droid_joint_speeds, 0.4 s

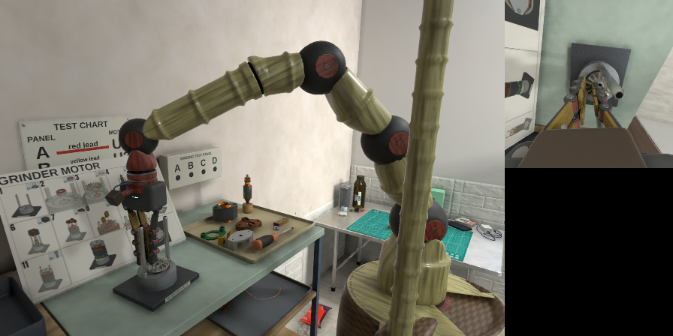R joints -53 26 10 80 0 64 116, 422 527 77, 0 0 -100, -89 -46 0, 11. Torso joints 61. Camera -244 781 440, 74 -64 -22, -65 -76 0

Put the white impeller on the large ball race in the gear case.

[0.00, 0.01, 0.02, 0.01, 0.00, -0.04, 0.00, 0.94, 0.000]
